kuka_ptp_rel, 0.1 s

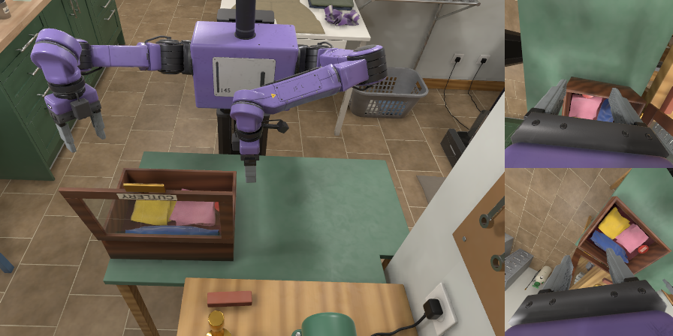R joints 117 61 94 86 -23 -145 37, 515 -367 347, 13 1 -99, -73 68 -9, 63. L joints 122 20 71 98 -32 -101 12, 450 29 200, 0 7 -100, 100 1 0, 79. Torso joints 757. Base. Camera 1131 8 931, -68 2 -73, -1 100 4

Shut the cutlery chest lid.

R: PTP_REL {A1 0.43, A2 -0.91, A3 0.02, A4 -0.50, A5 -0.54, A6 0.81, A7 3.67}
R: GRIP(60.3)
L: PTP_REL {A1 -0.40, A2 1.68, A3 0.59, A4 1.26, A5 -0.56, A6 0.03, A7 -0.04}
